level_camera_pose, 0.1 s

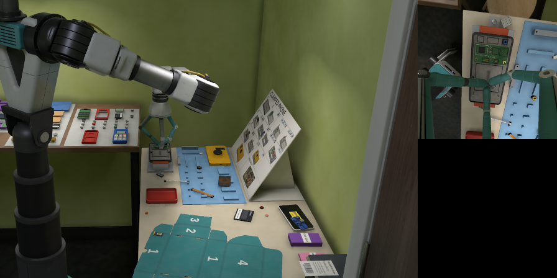R -152 828 1801, 0 100 0, 95 0 -30, 6, tips 0 -7 166, 9 4 167, -10 5 167. Base. Camera 1677, 2 39 92, 100 -4 0
R462707700500600500595500470006t500500500i500500500m500500500 B500500500

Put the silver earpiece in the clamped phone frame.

R461706710500600500599500489000i495499498m504499498
